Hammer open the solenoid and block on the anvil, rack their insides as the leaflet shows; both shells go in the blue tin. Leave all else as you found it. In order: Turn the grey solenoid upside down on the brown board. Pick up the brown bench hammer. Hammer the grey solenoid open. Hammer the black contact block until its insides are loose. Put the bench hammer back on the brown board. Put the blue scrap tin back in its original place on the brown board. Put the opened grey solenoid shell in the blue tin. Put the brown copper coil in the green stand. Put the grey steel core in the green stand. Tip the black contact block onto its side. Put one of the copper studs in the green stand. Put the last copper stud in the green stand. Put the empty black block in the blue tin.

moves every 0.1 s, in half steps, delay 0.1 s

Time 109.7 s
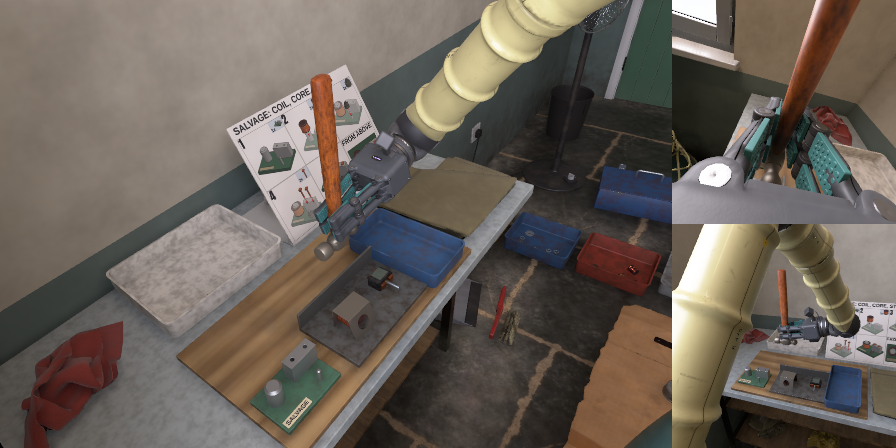C539 R489607391435526429426500568017e573511357

R505392502
R501446503
R499482502
hold
R500498500499502502500
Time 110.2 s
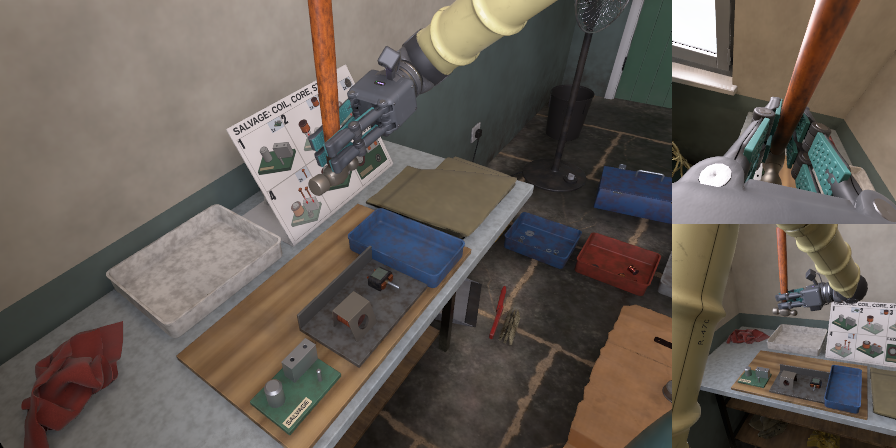C539 R491582391434524429427500568017e582501347

hold
hold
R500600500500498500514
R500698500500498500511
R498740504
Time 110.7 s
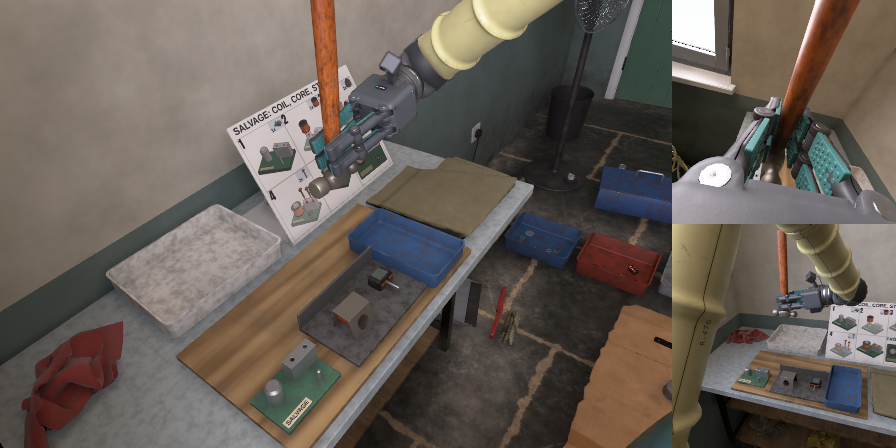C539 R491589391433524429427499568020e580504351

R501718503501498498500
R504686495503496497500
R503636497504496495500
R502586501503496497500
R501538498
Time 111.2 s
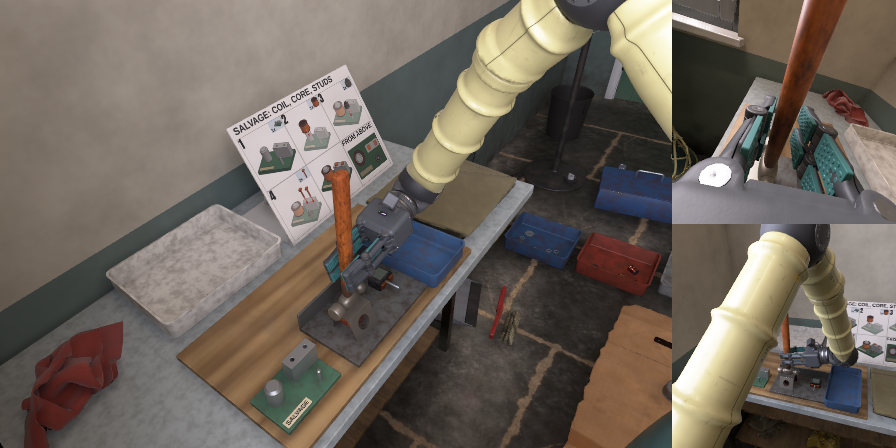C539 R491644392436524427425501566029e563530376

hold
hold
R500498500501500498500
R500498500501500498471
hold
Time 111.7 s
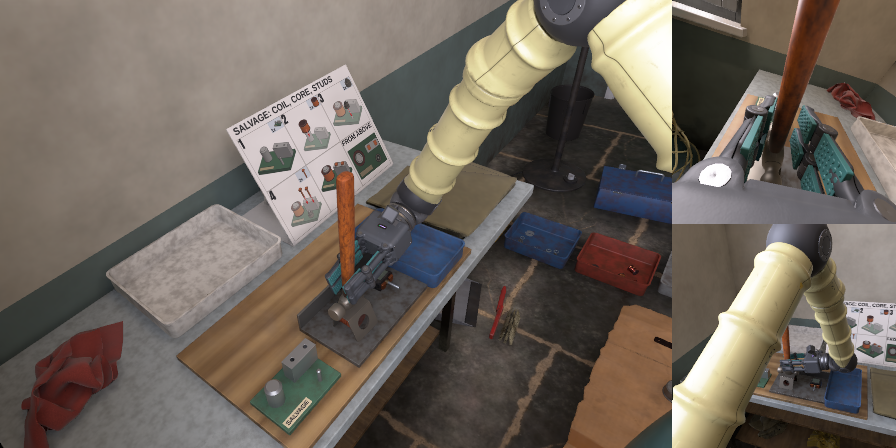C539 R491649392437525427424500565029e562533377

hold
hold
hold
hold
R500460500e517474486
R499410502
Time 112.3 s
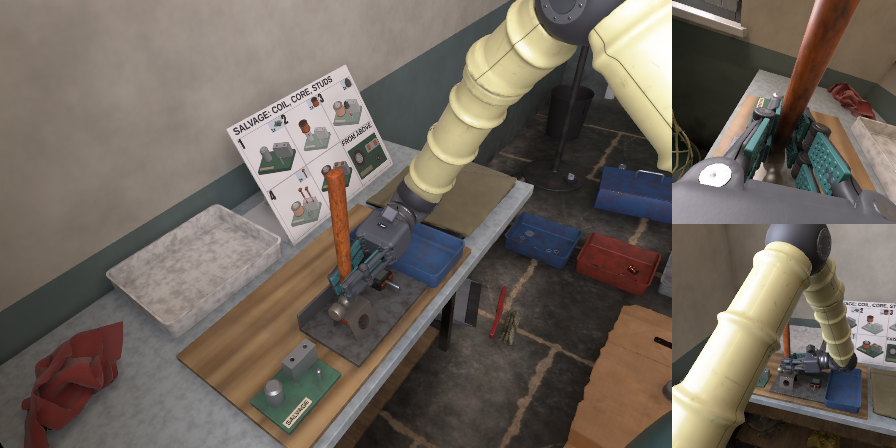C539 R491648392437525427424500565017e561533377

R500350500500504500500
R499310497499506502500
R499294497498506504500
R500304500497506503500
R500344500497506503500
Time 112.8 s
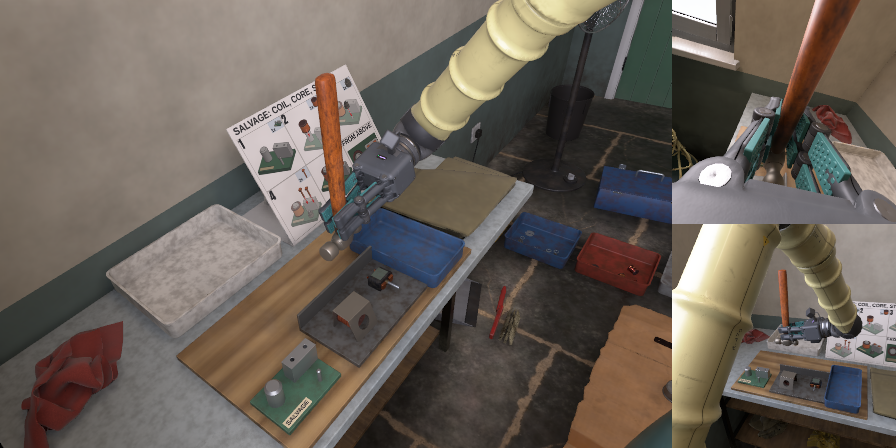C539 R491607392434526429427500568017e574510357

R498392499
R497444501
R499482502
hold
hold
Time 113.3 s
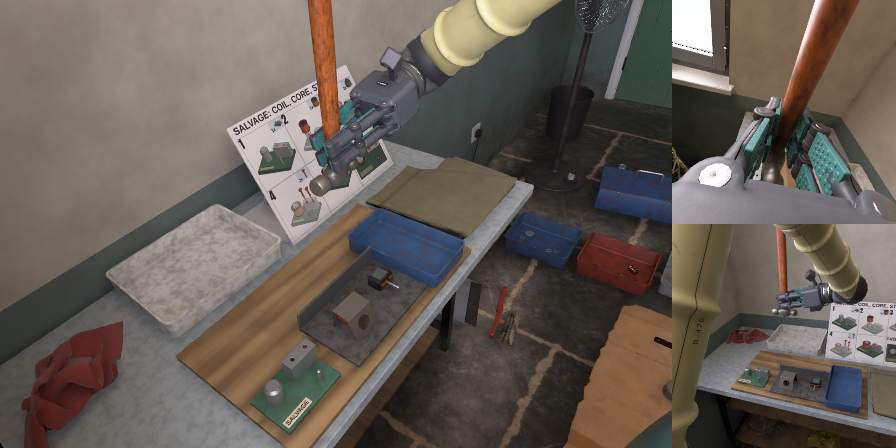C539 R491582391432524431429501570017e582501346

R500600500500500500515
R500698500500500500511e447570593
R497738503498498499500e437596614
R502716501501494498500
R504688495503492497500
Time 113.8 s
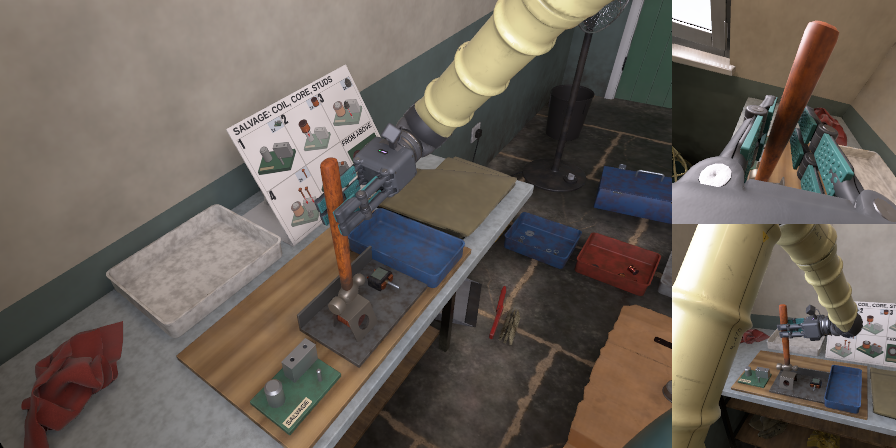C539 R491616392432523430428501570029e573514362

R502636496503492497500
R501586498503492497500
R502538496
R500508496503500499500
R498500499
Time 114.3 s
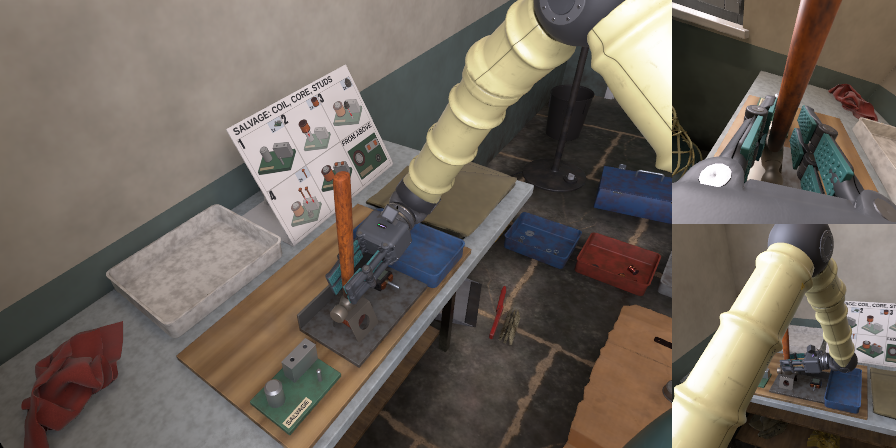C539 R491649391438525426423501564029e562534378

hold
R500500500500500500471
hold
hold
hold
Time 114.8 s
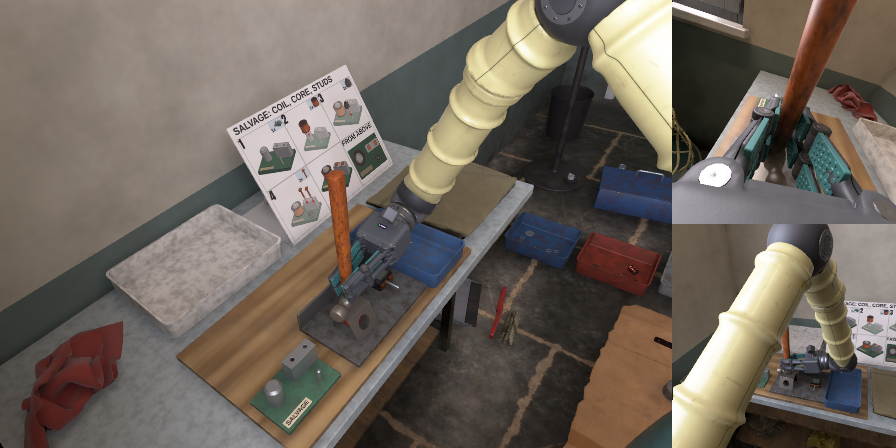C539 R491648391437525426424500565017e562533378

hold
hold
R497460501
R497410501501502498500
R500350500500506500500
R500310500499510502500
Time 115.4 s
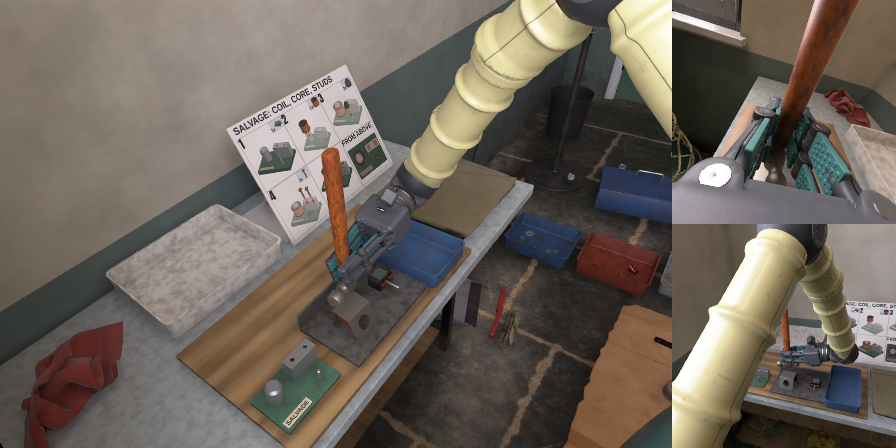C539 R491635392437525427425501566017e564527373

R501294503498512504500
R501302503496512505500e574414413
R499342502496510505500e563440434
R501392503497506503500
R499444502
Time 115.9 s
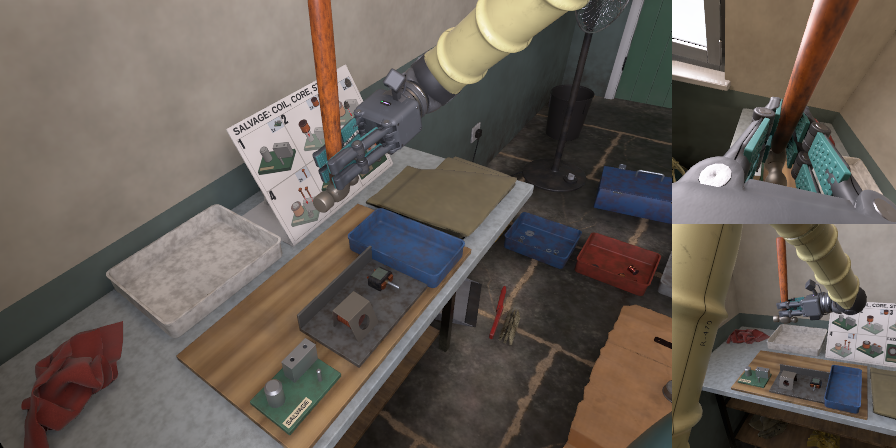C539 R491589392429524433431500573017e581502349

R499482502499502502500
hold
hold
R498596499500498500514
R499692497500498500511
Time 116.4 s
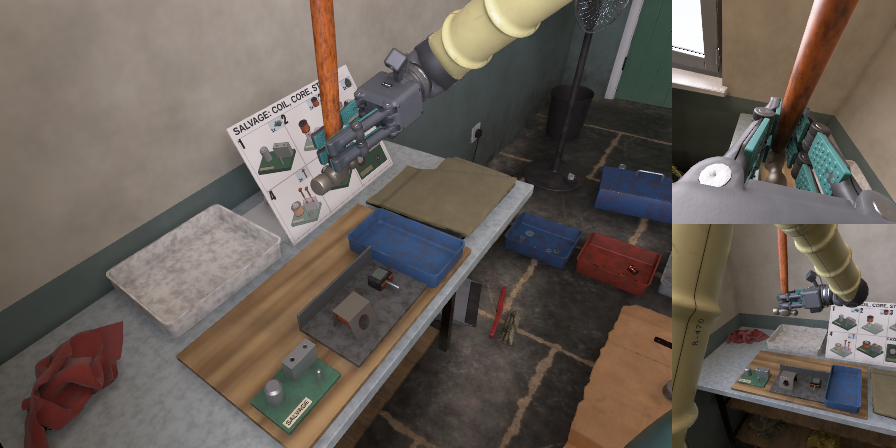C539 R491584392428522434433500574017e583500345

R497730503498496499500
R502712501501492498500
R503686493503486497500
R501644492506486496500
R499592497504488495500
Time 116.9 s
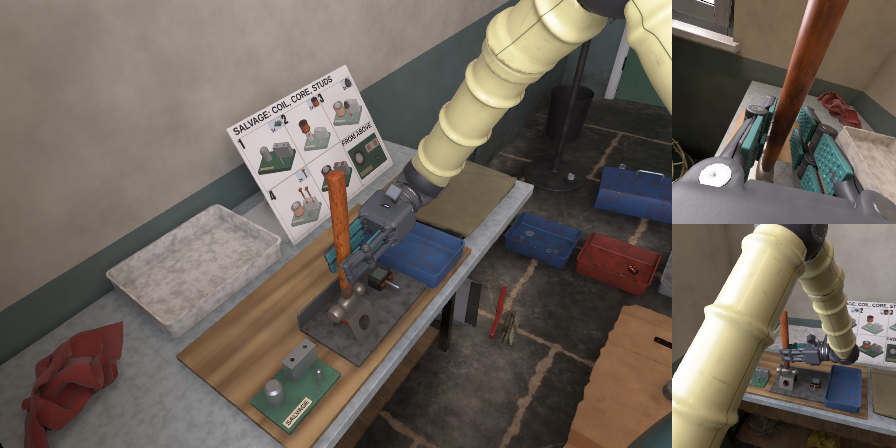C539 R491640392434523429427500568029e566525372

R502540496504492495500
R501510498
hold
hold
R500500500500500500471
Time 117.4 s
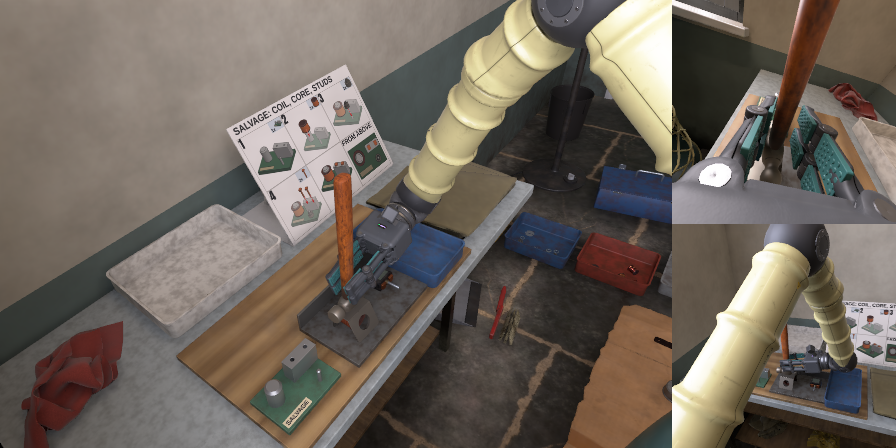C539 R491648391438526426424500565029e561533377

hold
hold
hold
hold
hold
R499460502
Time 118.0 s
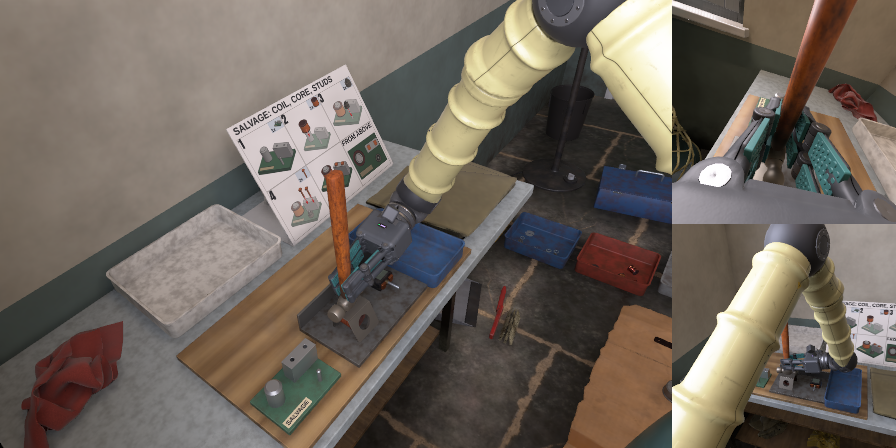C539 R491648391438525426424500564018e561533377

R499410502500502500500
R500350500500504500500
R502312501499506502500e562398421
R502294505499506502500e572400414
R502300505497506503500
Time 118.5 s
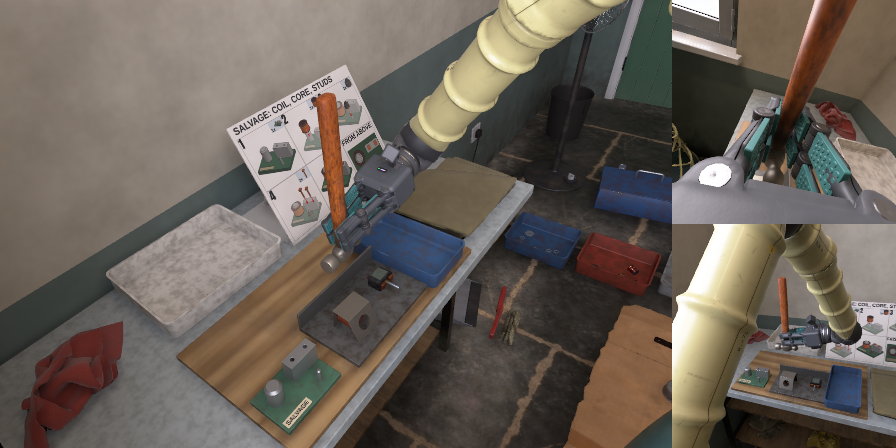C539 R491613392435526429426500567017e570516363

R499342502497504503500
R499392502498504504500
R498448504
R499482502
hold
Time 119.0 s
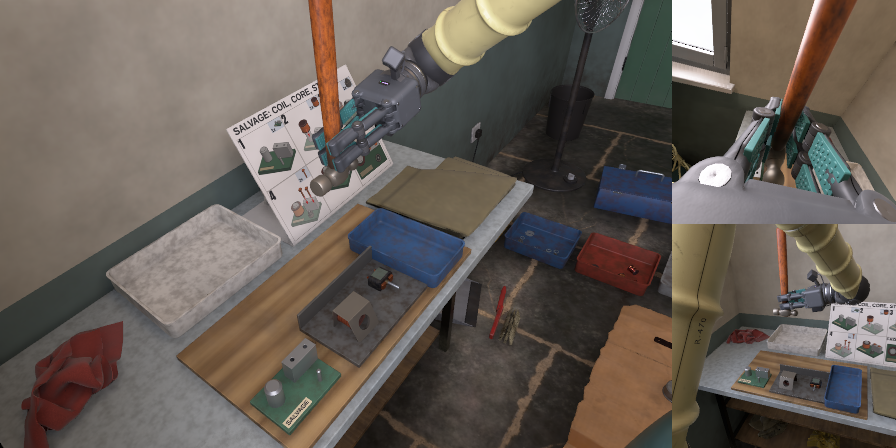C539 R492582393432524431429500570017e581501347

hold
R501598498500500500515
R501698498500498500511
R497738503
R498720499501494498500
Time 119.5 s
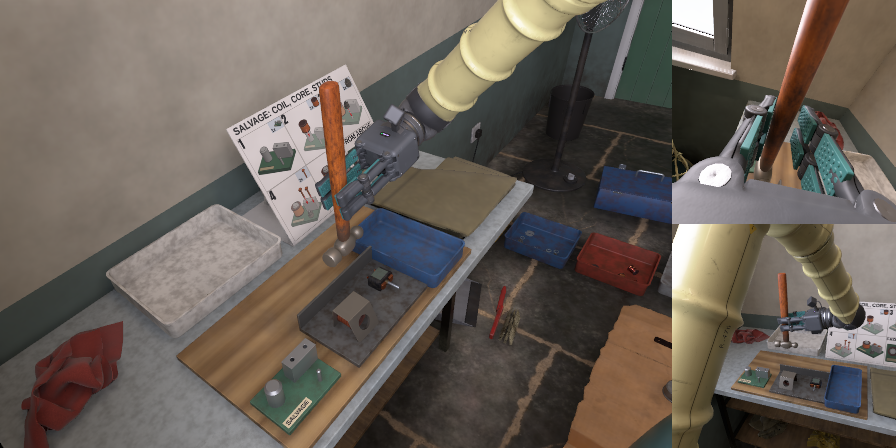C539 R491610393433524430428500569029e575508356

R502684490503492497500
R500634489503492497500
R498586495502494496500
R499538497
R502510496
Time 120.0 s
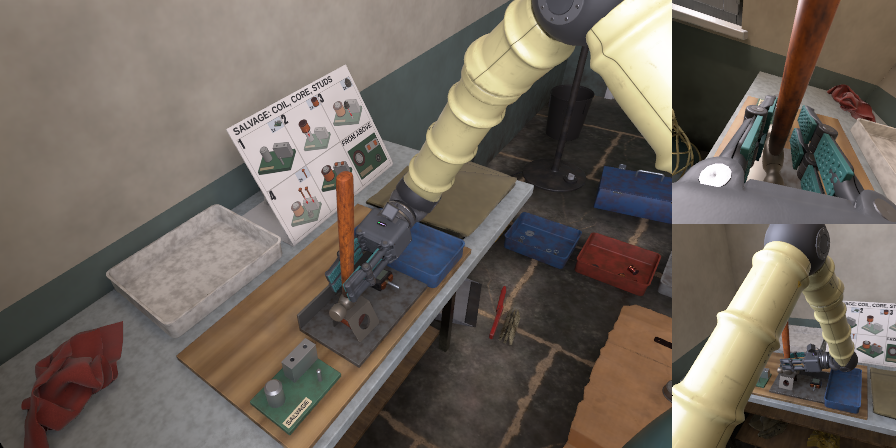C539 R491648392437525426424501565029e561533376

hold
hold
hold
R500498500500500500471
hold
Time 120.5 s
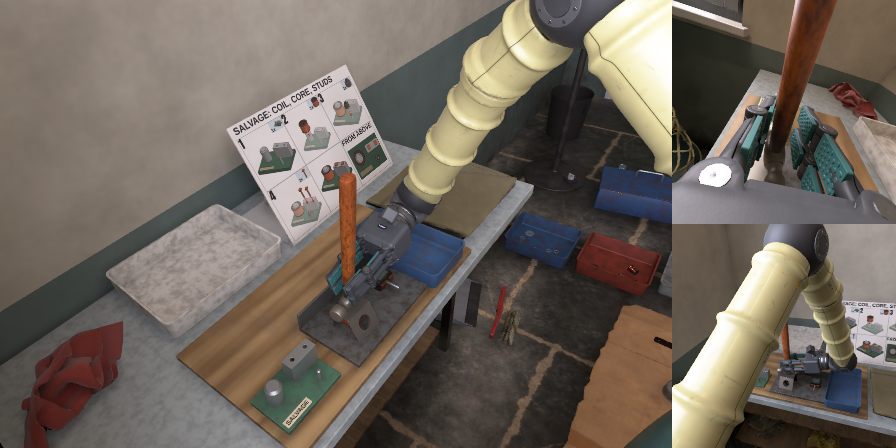C539 R491649391437525426424501565028e560533376

hold
hold
hold
hold
R497460501
R497410501500502500500e531442461
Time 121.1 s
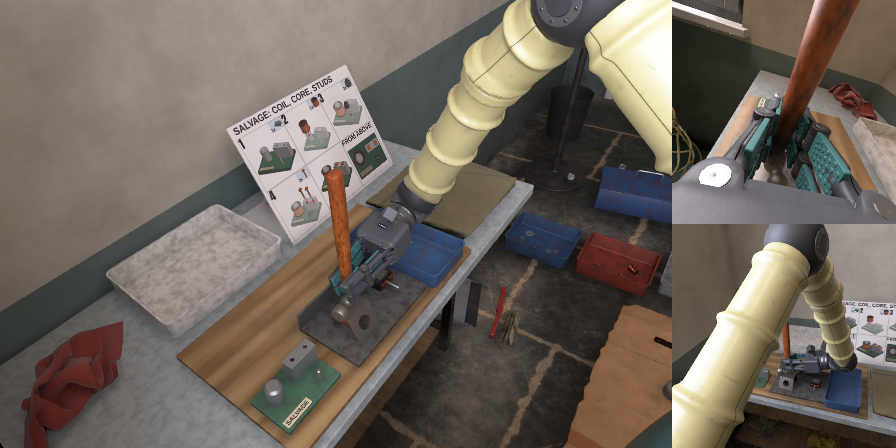C539 R491648391437525426424501565017e560533377

R500352500502508501500
R500310500498512504500
R498294499497514503500
R497304501497516503500
R497344501496514505500
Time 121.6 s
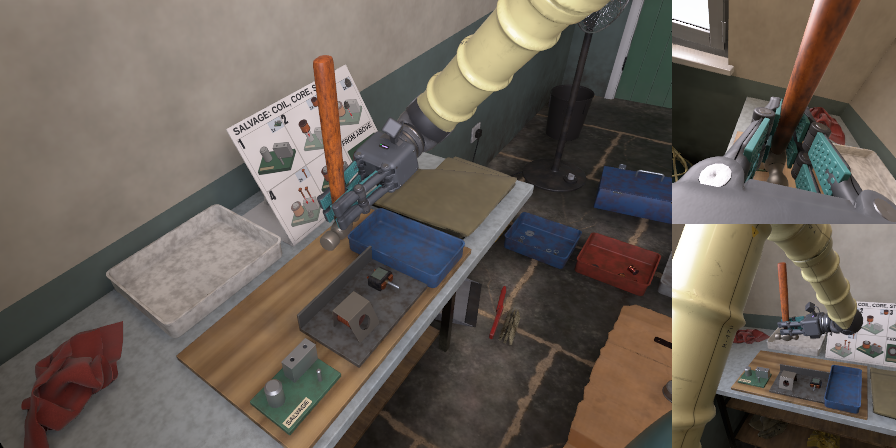C539 R491602392430525433431501572017e574509356

R499392502498510505500
R498446504
R499482502
hold
hold
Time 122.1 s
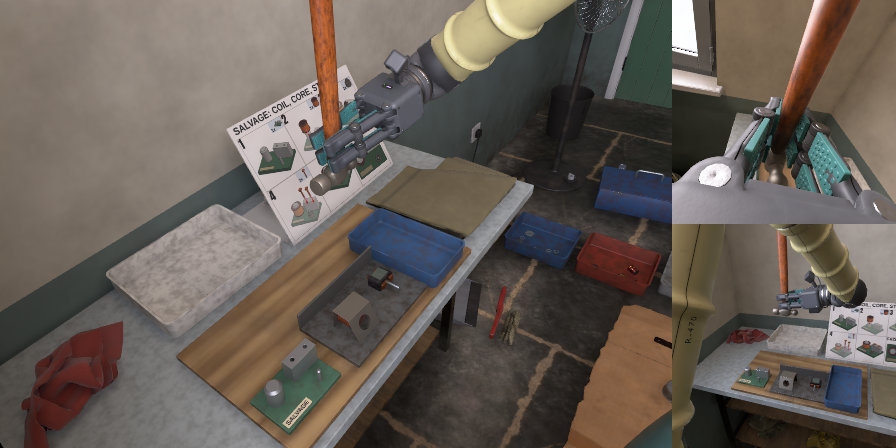C539 R491582392426522437435500576017e582499343

R501592498500498500515
R499684497500498500511
R497724503498496499500
R501708503501490498500
R505688494504484495500
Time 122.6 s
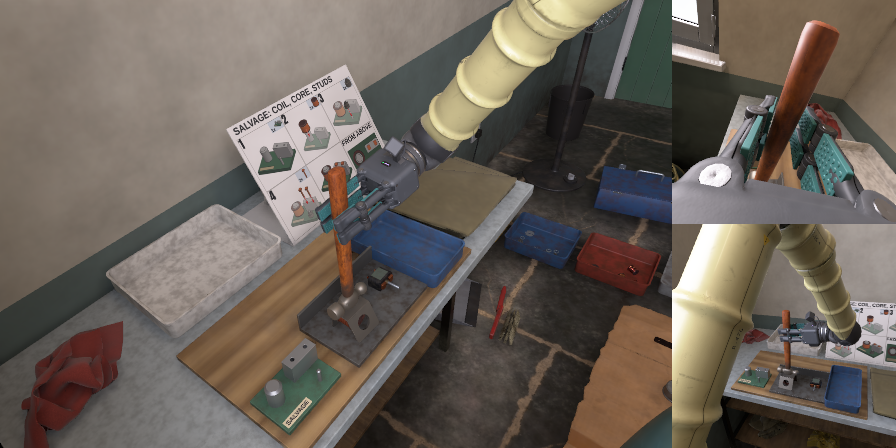C539 R490620392428522435433500574029e573512359

R502646495504482495500
R501596498502482495500
R503548499503490497500
hold
R501498498
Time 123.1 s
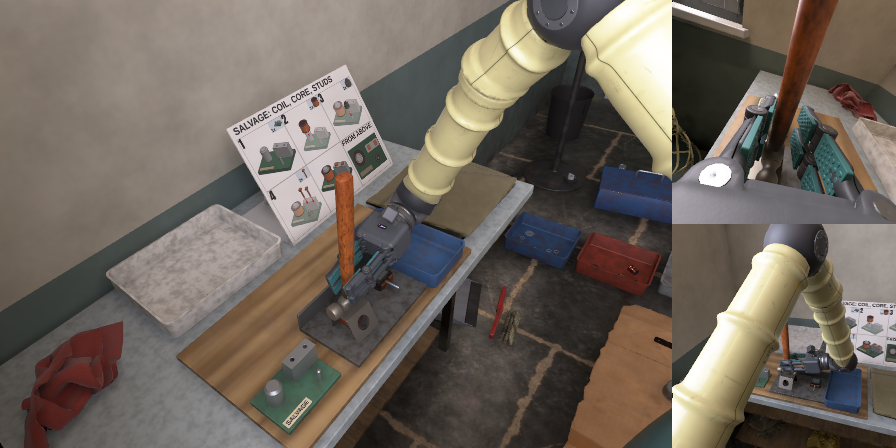C539 R491649391437525426424500565029e560534376

R498500499501500498500
R498500499
R500498500500500500471
hold
R500500500
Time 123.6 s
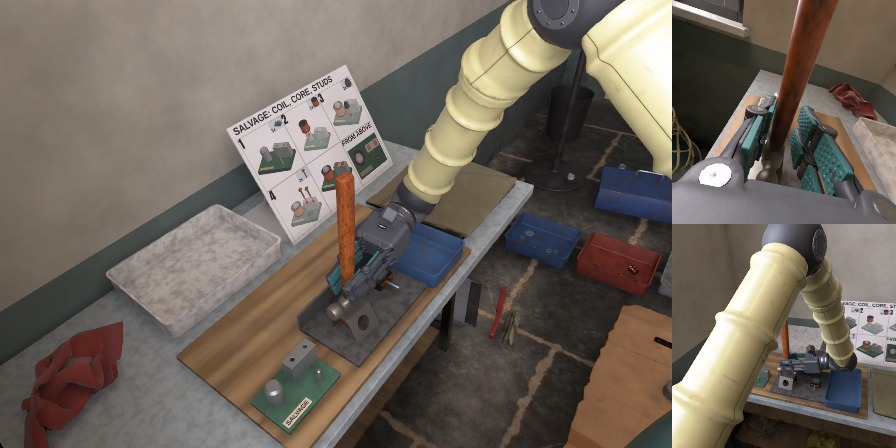C539 R491648391437525426424500565029e560534376

hold
hold
hold
hold
hold
hold
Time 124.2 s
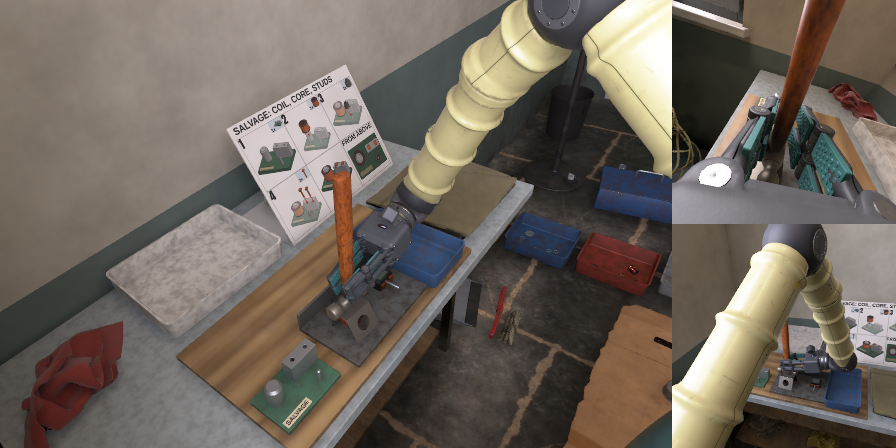C539 R491648391437525426424500565023e560534376

hold
hold
R498460499e515472482
R498410499e529442460
R501350503500502500500
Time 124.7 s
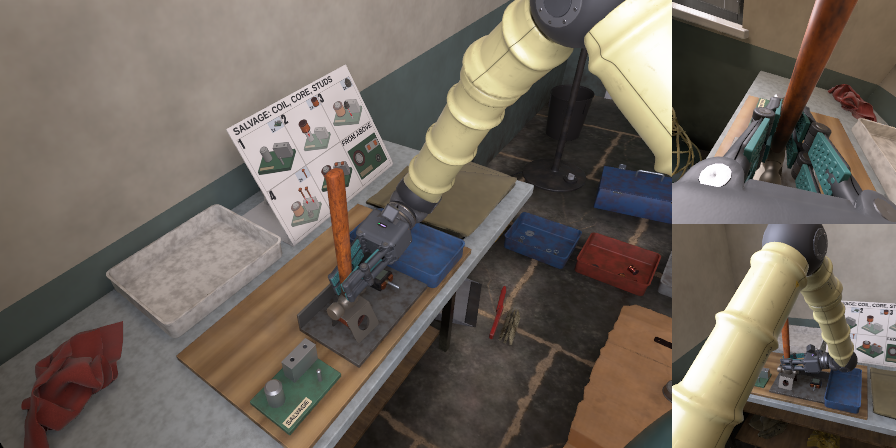C539 R491646391437525426424501565018e561532375

R501310503499504502500
R500296504498504504500
R498302504497504503500
R498340504497504503500
R499390502
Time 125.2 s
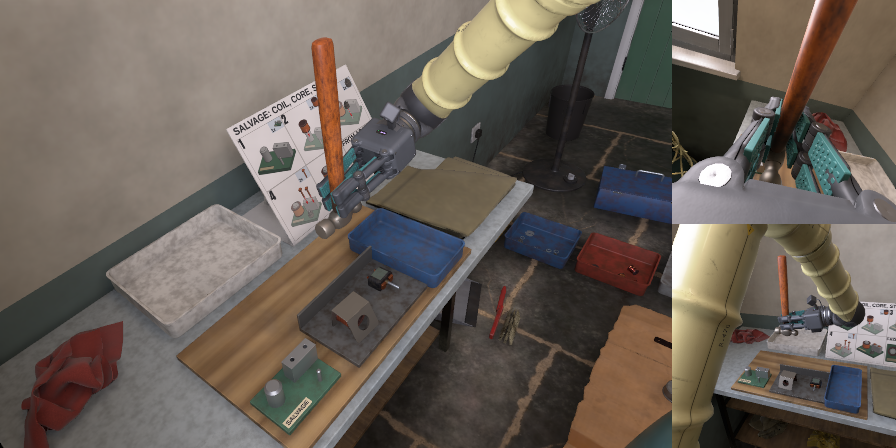C539 R491597392435525428426501567017e575507352

R499446502497500503500
R499484502
hold
hold
hold
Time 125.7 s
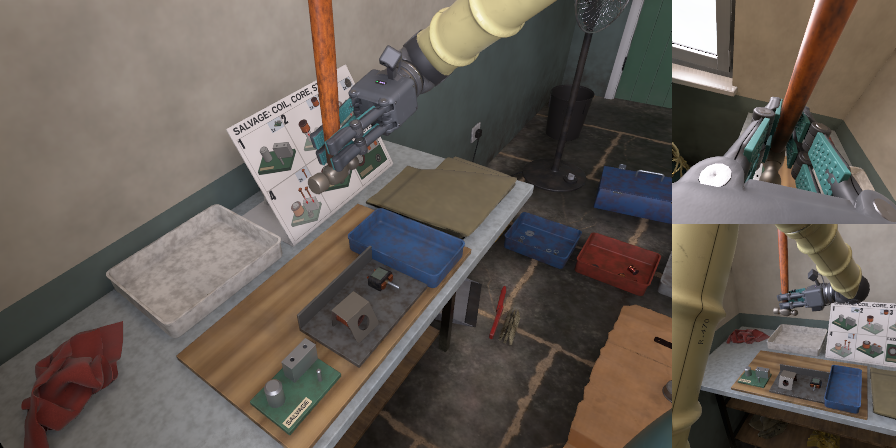C539 R491582393434523428427501568017e580502347

hold
R500600500500500500515
R500698500500500500511
R497738503
R498718499501500498500e441600601
